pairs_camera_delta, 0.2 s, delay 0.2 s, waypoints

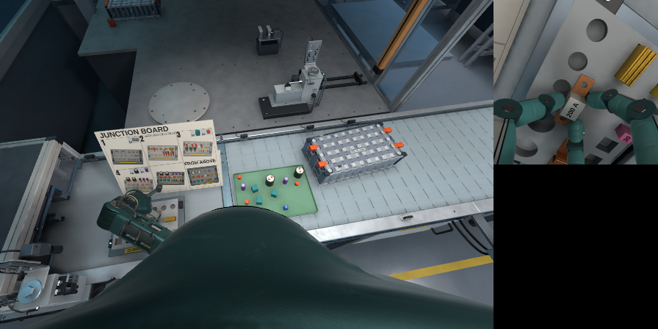R -375 194 800, 0 50 87, 19 85 -49, 30, tips 0 -23 152, 21 12 152, -20 11 152. Base. Camera 843, 0 -50 -87

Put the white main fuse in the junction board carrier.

position x=+0 y=+0 z=-1 rotation rx=+0.1 ry=+0.2 rz=+0.2 grip=-20 thumb thumb_x=+0 thumb_y=+3 thumb_z=+0 index index_x=-6 index_y=-4 index_z=-2 middle middle_x=+6 middle_y=-4 middle_z=-2 | base forward=+0 left=+0 turn_left=+0.0
